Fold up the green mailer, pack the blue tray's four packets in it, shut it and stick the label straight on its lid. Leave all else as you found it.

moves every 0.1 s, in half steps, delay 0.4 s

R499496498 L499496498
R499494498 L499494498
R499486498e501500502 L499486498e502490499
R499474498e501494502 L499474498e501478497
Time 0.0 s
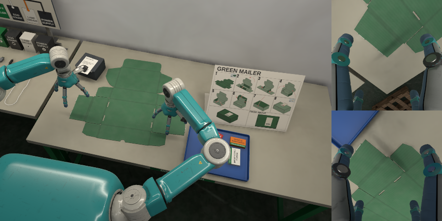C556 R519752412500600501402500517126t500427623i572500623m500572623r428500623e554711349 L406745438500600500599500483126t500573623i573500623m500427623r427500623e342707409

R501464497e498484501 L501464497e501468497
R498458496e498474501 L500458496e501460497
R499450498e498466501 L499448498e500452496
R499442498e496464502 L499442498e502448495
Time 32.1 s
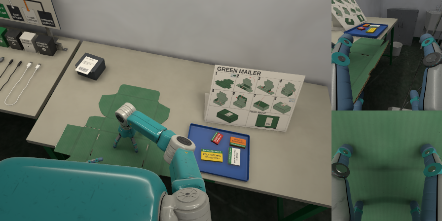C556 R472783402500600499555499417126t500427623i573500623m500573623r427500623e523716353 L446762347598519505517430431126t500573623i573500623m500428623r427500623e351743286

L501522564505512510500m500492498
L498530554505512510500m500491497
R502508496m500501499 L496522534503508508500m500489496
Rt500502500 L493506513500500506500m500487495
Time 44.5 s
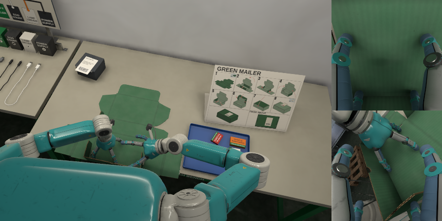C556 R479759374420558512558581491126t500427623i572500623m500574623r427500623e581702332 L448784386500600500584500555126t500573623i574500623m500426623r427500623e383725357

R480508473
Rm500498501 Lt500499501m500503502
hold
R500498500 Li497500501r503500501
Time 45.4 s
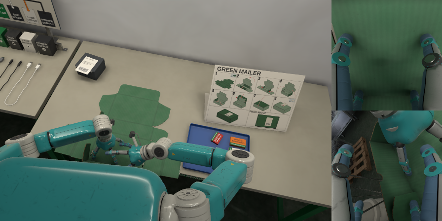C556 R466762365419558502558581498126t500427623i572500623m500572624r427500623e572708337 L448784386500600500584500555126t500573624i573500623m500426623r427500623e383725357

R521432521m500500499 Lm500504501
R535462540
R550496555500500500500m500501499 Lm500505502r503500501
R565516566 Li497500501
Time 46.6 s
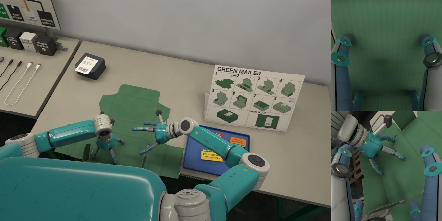C556 R493753389415553508553585495126t500427623i572500623m500573623r427500623e581705330 L448784386500600500584500555126t500573623i573500623m500427623r427500623e383725357

R553524536 L498504494518500497500
R527512520 L500504496516500497500m500506502
R502502506 L500506496512500497500i499500500
R478498504500500502500
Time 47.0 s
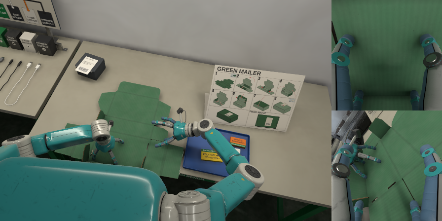C556 R513763403411541519541591492126t500427623i572500623m500573623r427500623e575715327 L448783386503599514584490554126t500572623i571500623m500427623r427500623e378726355

R463500509500500504500 Li499500500
R455500509500500504500 Lt500501500i500500501
R459492509500502504500 L498508500500500500500
R468470506500502506500 L500510502492500503500
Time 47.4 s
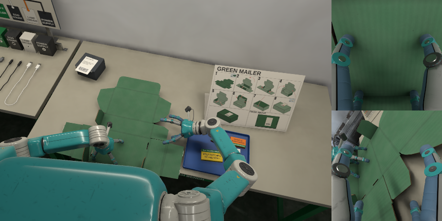C556 R518765406411541519541591492126t500427623i572500623m500573623r427500623e573715330 L448782385504598521584485553126t500572623i572500624m500427623r427500623e377727354

R474450506503500508500 L500512504484500503500i499500500
R469448508 L500512504480500503500r503500501
R459458509 L500512504480500505500
R449470510m500498501 L498512504482500505500
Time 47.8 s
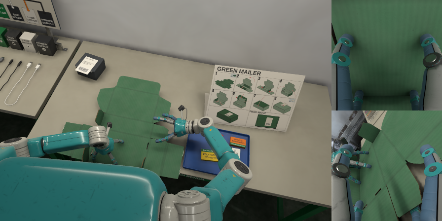C556 R509765408410539520538592492126t500427623i572500623m500573623r427500623e570717332 L448782385504598521584485553126t500573623i572500624m500427623r428500623e377727354

R445480510m500496502 L498512502486500503500t500499500
R443494510 L498510500492500503500
R443508510m500495502 Li500500499m500506503
R447522510m500495502 Li499500500
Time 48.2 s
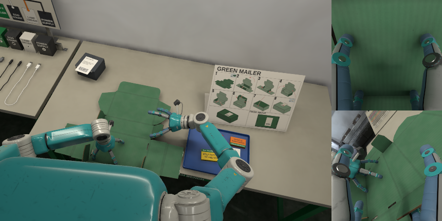C556 R502755410409536520535593493126t500427623i572500623m500575622r427500623e571715333 L448783386501600506584496554126t500573623i572500623m500427623r427500623e381725357

R455536509 Li499500500
R464544507 Li500500501
R474544504
R486526501 Lm500505502
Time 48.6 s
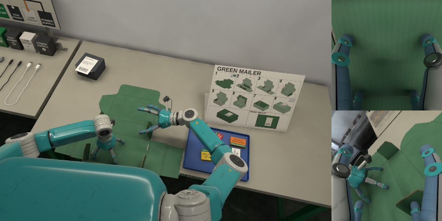C556 R490754412409535520535594493126t500427623i572500623m500574623r427500623e565716337 L448784386499600499584501554126t500573623i573500623m500428623r428500623e383724358

L498508498
Rm500501500 Lt500498501m500505501
hold
Rm500502499 Lr502500501
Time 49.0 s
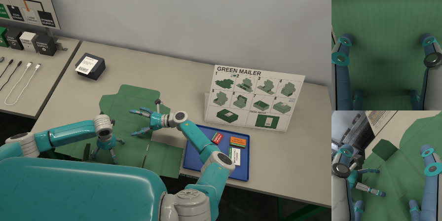C556 R482763414409535520535594493126t500427623i572500623m500570624r427500623e556721340 L448784386499600499584501554126t500573623i573500623m500428624r428500623e383724358

Rm500503499
R500500502
Rm500503499 Li499500500
Rm500503499 Lm500504502
R502498500m500503499 Lt500498501
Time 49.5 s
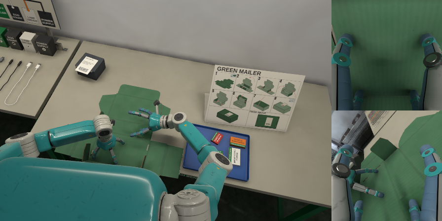C556 R481764414409535520535594493126t500428623i572500623m500570624r427500623e555721340 L448784386499600500584501554126t500573623i573500623m500428623r428500623e383724358

hold
Rt500502500i498500500m500500499r503500500
R506476500t500510500i489500500m500491499r511500500
R512442499t500512500i488500500m500489499r513500500e540468503
R516420499t500510500i488500500m500490500r512500500 L498508498500496500500
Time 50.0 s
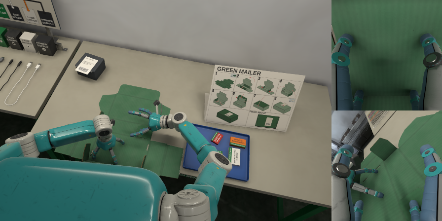C556 R481764414409535520534594493126t500428623i572500623m500572624r427500623e555721340 L448784386500600500584501554126t500573623i573500623m500427623r427500623e383724358

R516418499t500507500i489500500m500489500r512500500 L498508498500494500500e503510490
R505446512501496492500t500506500i495500500m500489500r505500500 L500508498500492500500
R490486533507494479500t500505500i495500500m500496500r505500500 L500508498500490500500
R481514545510492473500t500506500i496500500m500496500r503500500 L500508498500488500500t500497500m500504501
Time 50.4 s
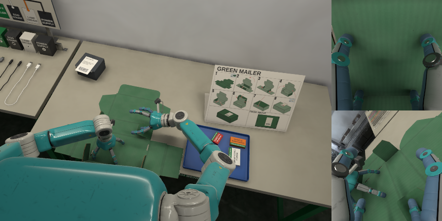C556 R483759414409535520535594493115t500436624i563500623m500565624r437500623e559718340 L448784386500600500584501554126t500573623i573500623m500428623r427500623e383724358

R483524547510492471500t500499500i492500500m500493500r509500500 L500508498500486500500
R491532541510492469500t500496500i499500500m500500499r501500500
R496540534510492469500t500502500i499500500m500499500r501500500 Lt500498501
R500548526510490469500t500510499i487500499m500487499r512500499 L500512496r501500501
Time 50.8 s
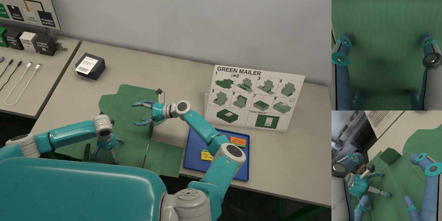C556 R484748417411541519541591495095t500445624i555500623m500554623r446500623e563709344 L448784386500600500582500557126t500573623i573500623m500428623r428500623e384725357

R503556520510490471500t500502499i501500500m500499500r499500500 L500516496
R507558512510492473500t500501500i502500500 L500518496m500503502
R509558507508494475500t500498500m500506500 Lt500499501i498500501
R506538504507496483500m500504500
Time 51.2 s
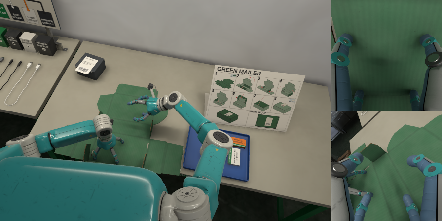C556 R482757427422561517562578506092t500446624i550500623m500551623r450500623e550704355 L449784386500600500579500561126t500572623i573500623m500428623r428500623e384725356

R502514502 L498518496
R502502500 L498518496500496502500i497500501r501500500
hold
Lt500499500m500504501
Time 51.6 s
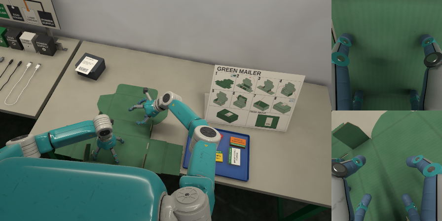C556 R483769430433573517574565514087t500449623i549500623m500549623r450500623e543705357 L449784386500600500579500561126t500572623i574500623m500427623r427500624e384725356

R505500486500504500500
R510502465500510500500
R511494455505512508500 Lt500500501
R507480461513512515500
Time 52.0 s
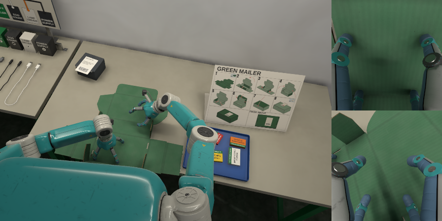C556 R484771430435574518576563515088t500449623i550500623m500551623r449500623e542705357 L449784386500600500579500561126t500572623i573500623m500427623r427500623e384725356

R506470470520510521500 Li497500502
R502466468522506525500
R501466464522504527500 Lm500505502r502500500
R501468462522504527500m500499500 Lt500500499
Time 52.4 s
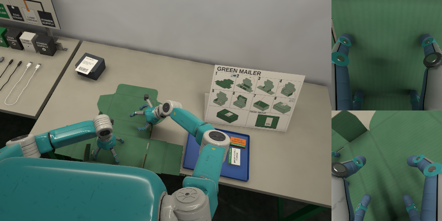C556 R485770423434571525575565512088t500449623i550500623m500551623r449500623e553705353 L449784386500600500579500561126t500572623i573500623m500427623r427500623e384725356

R501470458522502529500 Li496500501
R503472454518500531500m500498500
R505476452514498533500 Lr502500501
R505482452511496535500m500498500
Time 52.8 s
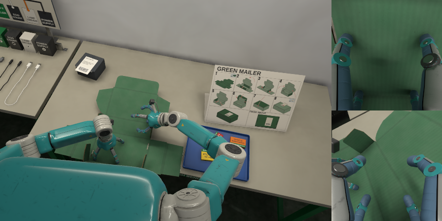C556 R486761416424551540562575524090t500449623i550500623m500552623r449500623e567711340 L449784386500600500580500561126t500572624i573500623m500427623r427500623e384725356

R507486451505492536500 Lm500506503r503500502
R509492451499490536500
R509498457494484532500
R507502461492474525500m500503500
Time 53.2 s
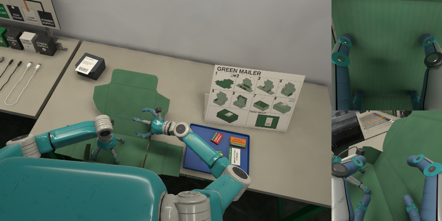C556 R487755409415530543547581535088t500449623i550500623m500551623r449500623e569721328 L449784386500600500579500561126t500573623i573500623m500427623r427500622e384725356

R508506465491472521500m500505500
R508508465493472519500m500507500 Lt500499501m500506502
R503512464495480514500m500508499
R497514462m500510499
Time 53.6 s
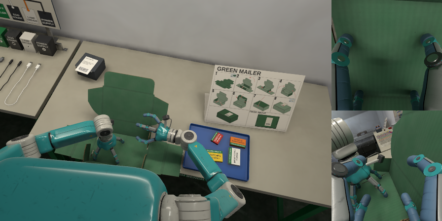C556 R488752399406510534523589539083t500449623i550500623m500546623r449500623e565731316 L449784386500600500579501561126t500573623i573500623m500427623r427500623e384725356

R496514470m500510498 Lr504500502
Rm500510498 Li496500502
Rm500510498
Rm500511498
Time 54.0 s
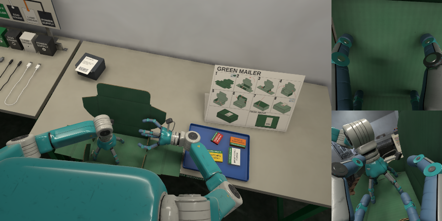C556 R489753391401501517508592539084t500449623i550500623m500546624r449500623e564733315 L449784386500600500579500561126t500573623i573500623m500427623r427500623e384725356

Rm500512498 L498516498m500507503
R500510494498502502500m500512498 L498494496
R499512488500504500500m500513498 L498464496500498498500m500507502
R499510488500504500500 L499438492501506490500m500504501
Rm500513498 L501426482503518480500i502500499m500497499r499500499
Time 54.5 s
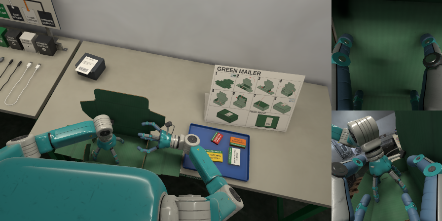C556 R489753389401501517507591540085t500449623i550500623m500547623r449500623e564733314 L449784386500600500579500561126t500573623i573500623m500427623r427500623e384725356

L502430472502526476500m500494498r498500499
Rm500512498 L504438466502528474500r497500499e457504491
L507446461502526474500i502500499r498500499
L507452457502526474500t500501499m500498499
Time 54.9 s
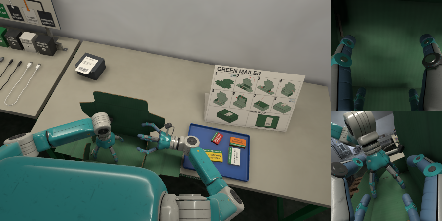C556 R488753388402501519509591541087t500449623i550500623m500549623r449500623e564734312 L449777385503600500580498560125t500572624i570500625m500434625r430500625e381724357

L509458455502528474500
L511466455502528474500
L513474455502526474500
L513478455502526474500
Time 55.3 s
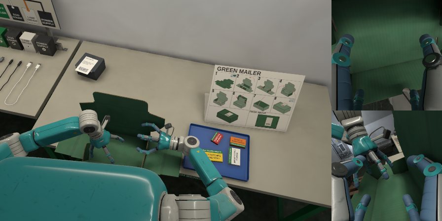C556 R488753388402501519509591542088t500449623i550500623m500551623r449500623e564734312 L450764378522598500588480543126t500572624i572500624m500428624r428500624e372725356

L513486455502526474500
L513492457502528474500
L513496459502528474500
L511500461502526474500
